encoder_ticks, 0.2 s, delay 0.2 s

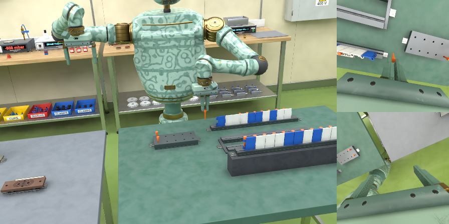R joints 107 71 -77 110 -136 148 162, 383 -370 1239, 0 0 -100, 0 -100 0, 110. L joints 55 43 -65 122 109 -127 127, 369 174 988, 2 0 -100, 20 -98 1, 10. Torso joints 413. Camera 1748 114 1590, -91 -7 -41, -6 100 -6
3269,2852,1176,3297,498,3733,3895,110,2678,2534,1313,3439,3289,606,3489,10,413

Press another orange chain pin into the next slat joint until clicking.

3269,2852,1176,3297,497,3733,3894,110,2531,2798,1421,3586,3239,742,3317,0,413
